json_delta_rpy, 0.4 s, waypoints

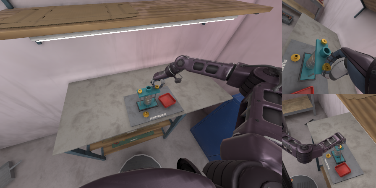R 511 -159 1093, 0 0 -100, 38 93 0, 21, tips 14 21 105, 21 54 106, 6 56 105, -8 35 47, -18 35 42. Base. Head -7 52. Camera 125 -11 1523, 62 -7 -78, -12 -99 0

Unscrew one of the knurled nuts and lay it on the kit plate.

{"arm": {"position": {"x": 1.7, "y": -3.2, "z": -0.9}, "rotation": {"roll": -0.6, "pitch": 0.4, "yaw": -29.2}, "grip": 0.41, "thumb": {"thumb_x": -0.5, "thumb_y": -5.0, "thumb_z": 0.0}, "index": {"index_x": -0.9, "index_y": 9.1, "index_z": -0.7}, "middle": {"middle_x": 0.1, "middle_y": 5.8, "middle_z": 0.1}, "ring": {"ring_x": 0.0, "ring_y": -1.5, "ring_z": 3.5}, "little": {"little_x": 0.0, "little_y": -0.5, "little_z": 2.5}}}
